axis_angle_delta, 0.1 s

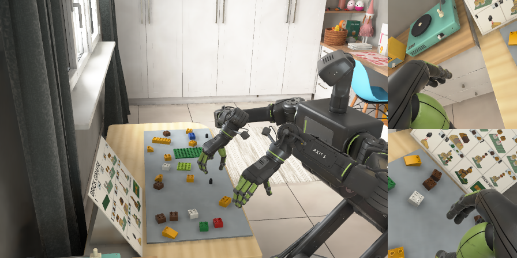R 451 -151 164, -1 0 -100, 100 -5 -1, 49, tips 15 15 124, 24 79 125, 7 79 125, -10 40 66, -21 39 60. L 472 180 248, -1 1 -100, -100 0 1, 96, tips 15 12 123, 21 -106 124, 4 -106 125, -13 -107 122, -28 -104 102. Base. Camera 1023 1035 911, -35 -85 -40, -93 37 1

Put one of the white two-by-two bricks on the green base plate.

right position: 3.4 2.7 -3.2; rotation: 0.28 -0.62 -0.74 0.8; gripper: 5.0; thumb: 0.0 0.0 0.0; index: 0.0 0.0 0.0; ring: 0.0 0.0 0.0; little: 0.0 0.0 0.0
left position: 0.0 0.0 0.0
